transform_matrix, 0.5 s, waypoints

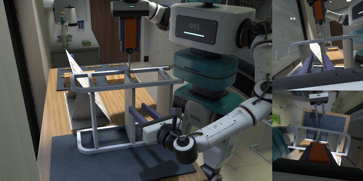R 434 -77 408, 3 2 -100, 88 -47 2, 42. L 510 51 232, -23 -97 0, -97 23 -1, 40. Base. Camera 1042 621 675, -61 -67 -43, -74 68 0
right matrix: 0.471 0.881 0.030 0.434 0.882 -0.472 0.017 -0.077 0.029 0.018 -0.999 0.408; gripper: 0.042
left matrix: -0.009 -0.974 -0.227 0.510 -0.001 0.227 -0.974 0.051 1.000 -0.008 -0.003 0.232; gripper: 0.040
base: 0.000 0.000 0.000

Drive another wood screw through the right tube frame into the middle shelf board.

right matrix: 0.474 0.880 0.014 0.435 0.880 -0.474 0.016 -0.078 0.021 0.005 -1.000 0.389; gripper: 0.032
left matrix: -0.006 -0.974 -0.227 0.512 -0.001 0.227 -0.974 0.050 1.000 -0.006 -0.002 0.231
